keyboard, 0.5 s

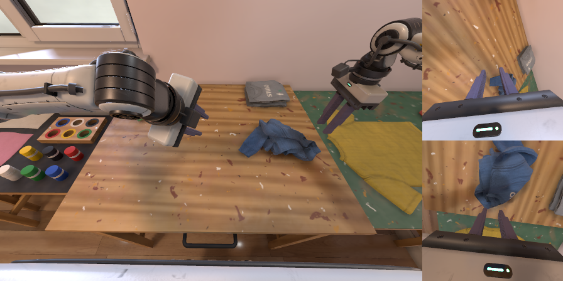R 388 368 368, 0 100 0, 1 0 100, 34. L -31 304 310, 27 78 56, 39 -62 68, 39. Base. Camera 1306, 0 77 63, 100 0 0

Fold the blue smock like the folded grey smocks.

L> d101 f19 s3 i10 q1 l6
